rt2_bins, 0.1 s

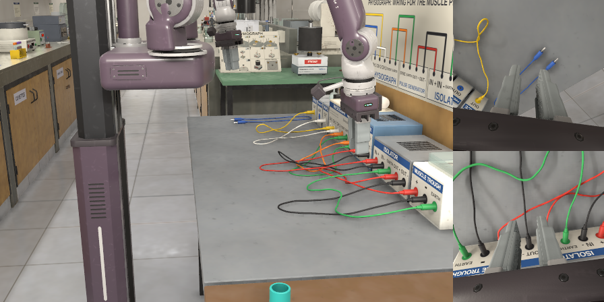R 455 -267 911, 9 9 -99, -7 99 8, 24. L 253 503 1001, 13 -5 -99, -58 81 -11, 23. Base. Camera 63 -1337 1217, 9 96 -28, 100 -9 -1

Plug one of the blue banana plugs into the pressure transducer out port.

0 113 112 137 130 129 134 190 130 133 121 129 130 164 193 128 128 128
